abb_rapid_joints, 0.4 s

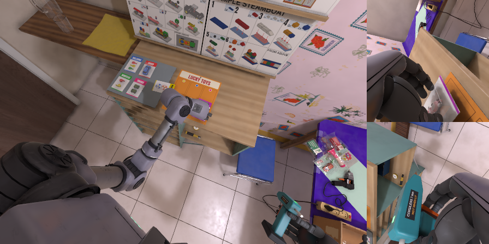R joints -13 63 113 112 -72 94, 359 -292 142, -6 100 -2, 11 -1 -99, 44, tips 15 20 124, 23 79 125, 5 79 125, -13 72 122, -33 73 109. L joints 4 -4 114 26 -83 -80, 497 183 52, 47 13 -88, -27 96 0, 35, tips 15 -20 125, 23 -72 125, 5 -68 126, -12 -43 55, -28 -40 51. Torso joints 457. Base. Camera 202 37 744, 27 24 -93, 66 -75 0
T_ROB_R: MoveAbsJ [-12.9,63.4,112.8,111.6,-71.7,93.6], vmax, fine, tool0;
T_ROB_R: g_MoveTo 44.3;
T_ROB_R: Set_thumb [14.5,19.8,123.6];
T_ROB_R: Set_index [23.4,78.6,125.4];
T_ROB_R: Set_middle [5.0,79.5,125.4];
T_ROB_R: Set_ring [-13.0,72.1,121.9];
T_ROB_R: Set_little [-33.4,72.5,109.4];
T_ROB_L: MoveAbsJ [3.7,-3.7,114.5,25.6,-82.8,-80.4], vmax, fine, tool0;
T_ROB_L: g_MoveTo 35.5;
T_ROB_L: Set_thumb [15.1,-19.7,124.5];
T_ROB_L: Set_index [22.8,-72.3,125.2];
T_ROB_L: Set_middle [5.0,-68.1,125.9];
T_ROB_L: Set_ring [-11.8,-42.9,55.3];
T_ROB_L: Set_little [-27.8,-40.2,51.0];
Set_torso [457.0];
Set_base [0.0,0.0,0.0];

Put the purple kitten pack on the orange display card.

T_ROB_R: MoveAbsJ [-12.9,63.5,112.7,111.6,-71.8,93.7], vmax, fine, tool0;
T_ROB_R: g_MoveTo 40.2;
T_ROB_R: Set_thumb [14.8,21.0,123.8];
T_ROB_R: Set_index [23.2,75.3,125.3];
T_ROB_R: Set_middle [5.0,77.1,125.0];
T_ROB_R: Set_ring [-12.9,72.0,121.9];
T_ROB_R: Set_little [-34.0,72.6,109.4];
T_ROB_L: MoveAbsJ [2.6,-3.7,112.0,25.5,-79.4,-81.6], vmax, fine, tool0;
T_ROB_L: g_MoveTo 20.7;
T_ROB_L: Set_thumb [16.3,-34.7,121.6];
T_ROB_L: Set_index [22.8,-66.4,124.2];
T_ROB_L: Set_middle [5.0,-57.9,122.3];
T_ROB_L: Set_ring [-11.6,-42.1,55.8];
T_ROB_L: Set_little [-27.4,-39.5,51.7];
